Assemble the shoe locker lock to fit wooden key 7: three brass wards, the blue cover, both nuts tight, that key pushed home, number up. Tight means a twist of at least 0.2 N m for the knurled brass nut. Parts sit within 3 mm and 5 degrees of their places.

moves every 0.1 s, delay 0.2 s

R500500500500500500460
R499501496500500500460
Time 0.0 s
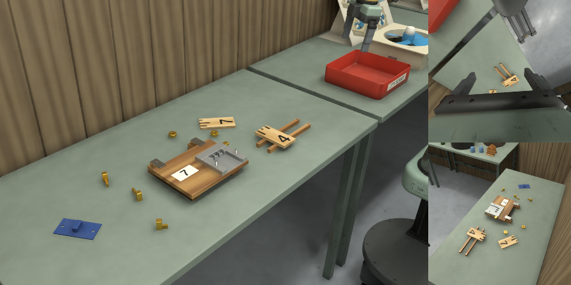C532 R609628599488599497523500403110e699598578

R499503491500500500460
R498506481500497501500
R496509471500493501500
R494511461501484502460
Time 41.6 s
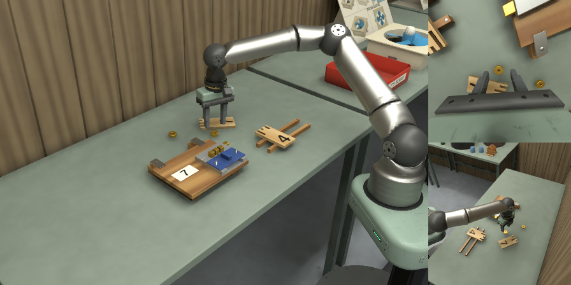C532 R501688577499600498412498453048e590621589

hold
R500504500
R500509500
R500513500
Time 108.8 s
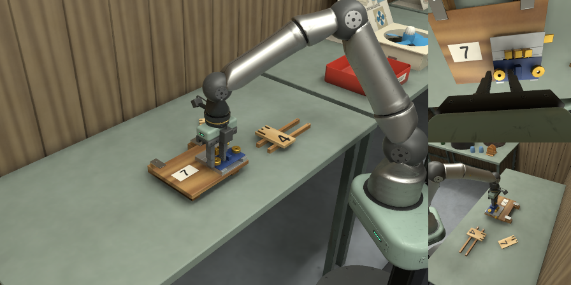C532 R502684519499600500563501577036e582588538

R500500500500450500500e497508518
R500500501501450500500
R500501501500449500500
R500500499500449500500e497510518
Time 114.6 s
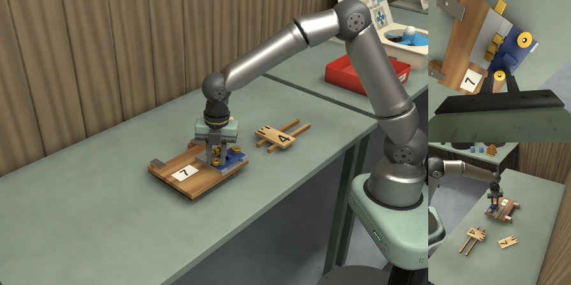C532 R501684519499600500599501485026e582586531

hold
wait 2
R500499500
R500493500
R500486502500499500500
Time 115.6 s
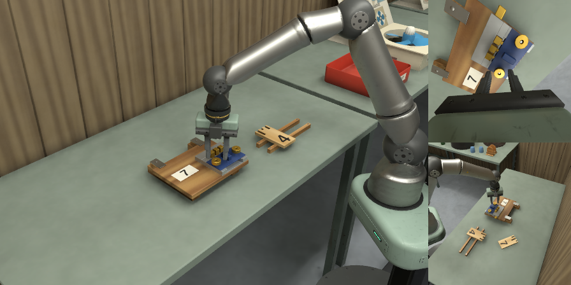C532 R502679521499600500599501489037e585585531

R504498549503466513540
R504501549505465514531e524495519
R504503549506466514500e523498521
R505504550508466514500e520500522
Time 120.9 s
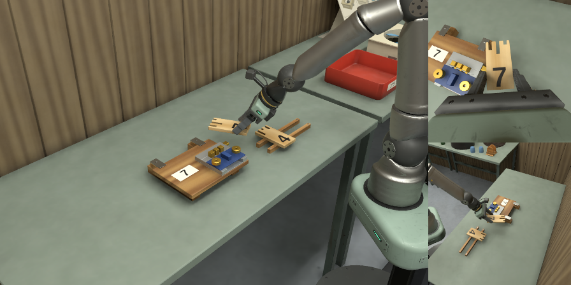C532 R518678556440578519531500595059e619574524

R505499480500507500500
R505498480500507500500
R506498475500508500500e506501476
R508498464500510500500
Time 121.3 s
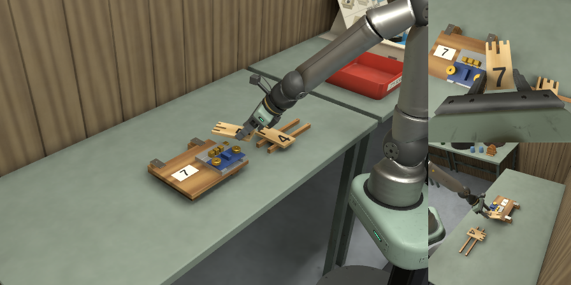C532 R521676546443578525540500592059e622573516

R511498455500513500500
R512498451500514500500
R511500452500514500500
R511504453499513500500
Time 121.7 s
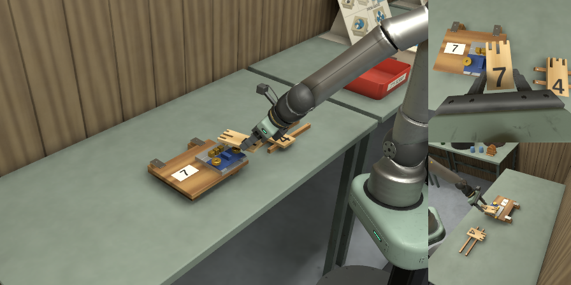C532 R525675529447578535555499583059e626574502

R510509457499510500500
R508515467500506500500
R505518478
R502516490499501500500
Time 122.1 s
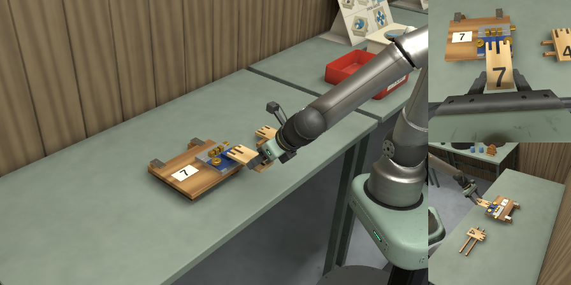C532 R529678510454577544569500573059e628577489

R500511498
hold
hold
hold
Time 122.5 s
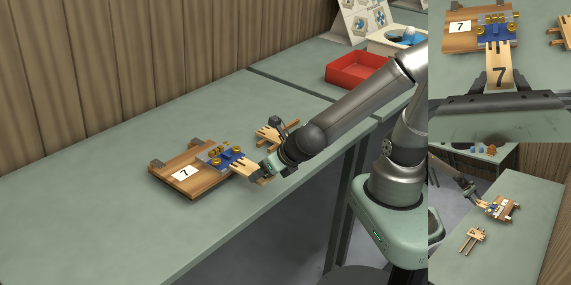C532 R530684506455578544570500571059e626580480

R500500500
R499502500
R498505501
R498507501
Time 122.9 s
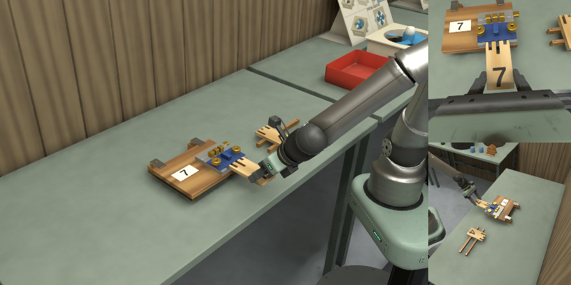C532 R530684506455578544570500571059e626580480

R499506501501499500500
hold
R499501501500500500500
R497500503
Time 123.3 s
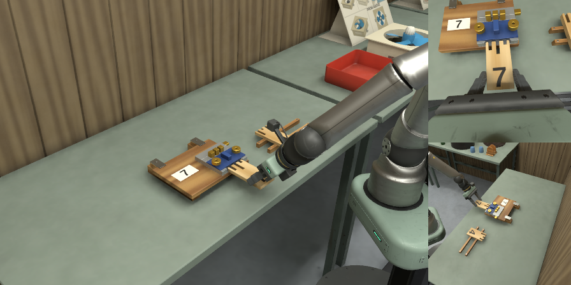C532 R530687506455577544569500572059e624581477

R494500506
R491500509
R489500511
R488500512
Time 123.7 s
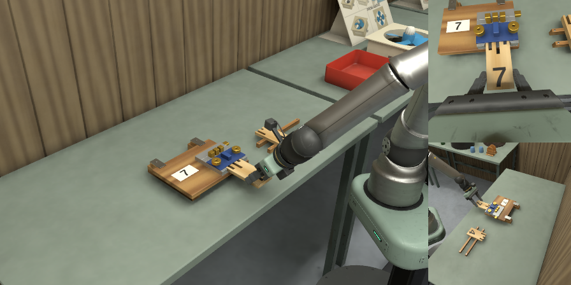C532 R528687508455577544570500572059e622582477

R487500512
R488500511
R490499510
R492500509
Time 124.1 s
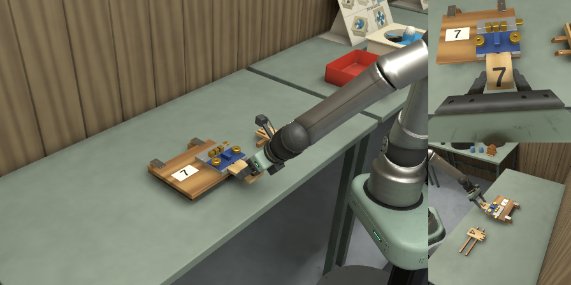C532 R522687513455577544570500572059e617582477

R494500506
R496500504
R497500502
R498500502
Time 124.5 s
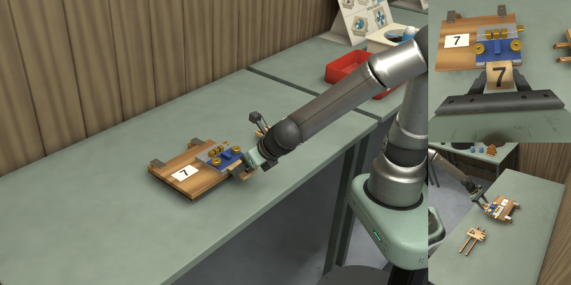C532 R519687517455577544570500572059e613582478

hold
hold
R499500501500500500521
hold
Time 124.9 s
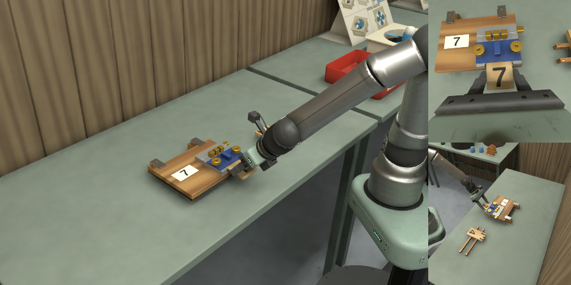C532 R519687517455578544570500572059e612582478

hold
hold
R500497500
R500490500
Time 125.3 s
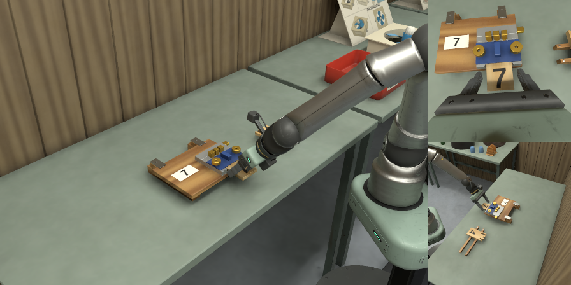C532 R518687517455578544570500572080e612582478

R501481499e512491517
R503471497e519487527
R505467495e522486533
R506470494e519488534
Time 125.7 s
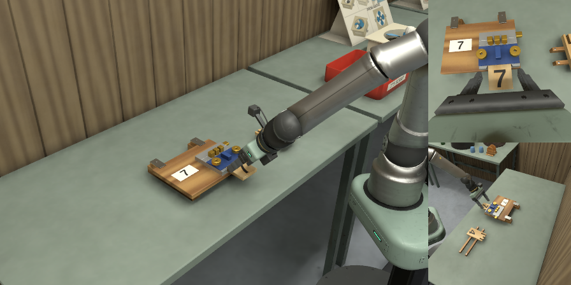C532 R519681517455578544570500572080e615580482

R506475494e514491533
R506478494e513494524
R506482495e512497510
R505486496e512499500
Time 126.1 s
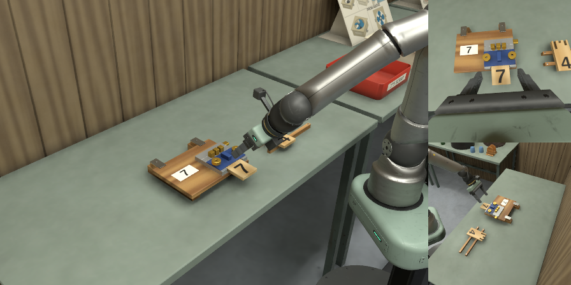C532 R521668514455578544570500572080e623575497

R502492498e507500498
Re502500499
hold
hold
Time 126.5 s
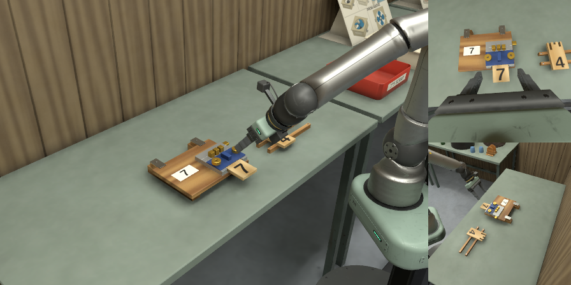C532 R523663513455578544570500572080e628574499

hold
hold
hold
hold
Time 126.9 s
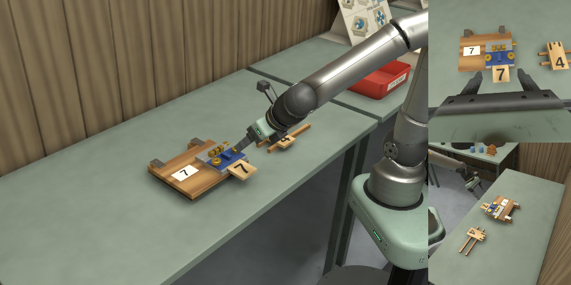C532 R523663513455578544570500572080e628574499

hold
hold
hold
hold
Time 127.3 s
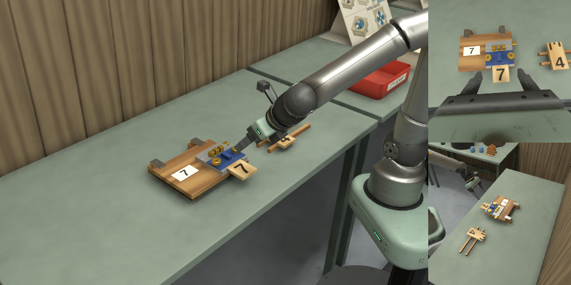C532 R523663513455578544570500572080e628574499

done
